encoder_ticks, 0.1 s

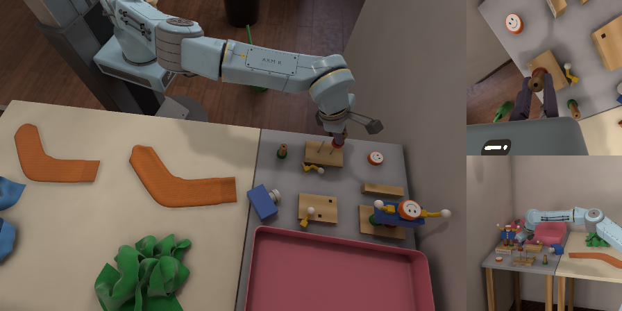R joints 35 73 68 53 127 -70 41, 806 -165 119, 42 -4 -90, -10 -99 0, 18. Torso joints 459. Camera 713 -565 701, -22 38 -90, 91 40 -5
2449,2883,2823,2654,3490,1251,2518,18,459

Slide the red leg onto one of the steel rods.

2452,2899,2810,2666,3470,1279,2520,0,459
